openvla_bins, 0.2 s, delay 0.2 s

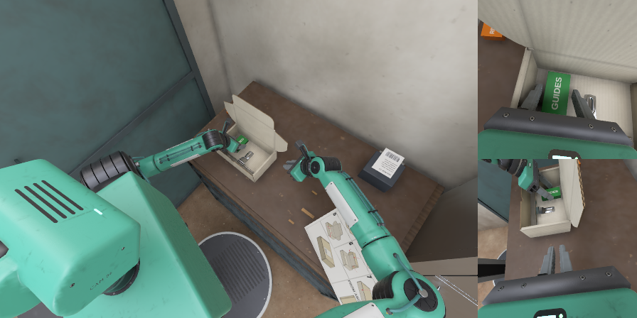R 195 25 919, -37 -1 93, 67 -70 26, 10. L -3 -80 1119, 49 -3 87, 72 57 -39, 61. Base. Camera 1004, -14 -45 -88

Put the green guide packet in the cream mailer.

128 128 128 128 128 128 24 127 124 120 128 128 128 141 128 128 128
